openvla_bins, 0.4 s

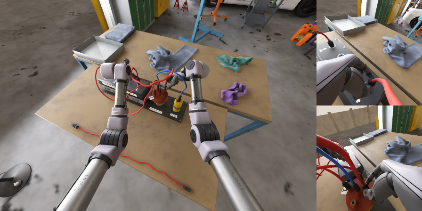R 54 -122 682, -59 68 44, -33 -70 64, 3, tips 15 33 124, 21 57 125, 5 45 63, -12 43 56, -28 40 51. L -139 -176 706, 68 28 68, 50 51 -70, 5, tips 8 -31 124, 21 -58 125, 5 -45 63, -12 -43 55, -28 -40 51. Base. Head 0 59. Camera 697, 0 -51 -86

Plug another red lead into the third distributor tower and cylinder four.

128 130 131 128 128 128 0 128 128 128 128 128 128 128 128 128 128 128 128 128 128 128 128 132 133 128 128 128 0 128 128 128 128 128 128 128 128 128 128 128 128 128 128 128 128 128 128 128 128
